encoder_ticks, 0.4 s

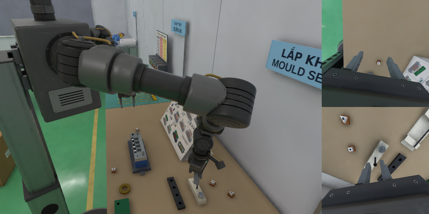R joints 77 51 -123 101 -48 -15 23, 415 -392 84, 0 0 -100, -92 -40 0, 26. L joints 86 36 -124 109 -56 -14 48, 440 275 143, 0 0 -100, 93 -37 0, 68. Torso joints 913. Base. Camera -53 -774 728, 52 72 -46, 81 -59 0
2924,2631,649,3194,1497,1872,2307,26,3029,2459,640,3284,1408,1891,2589,68,913,0,0,2048

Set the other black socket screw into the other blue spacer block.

2924,2631,649,3193,1497,1872,2306,0,3029,2459,640,3284,1408,1891,2589,68,913,0,0,2048
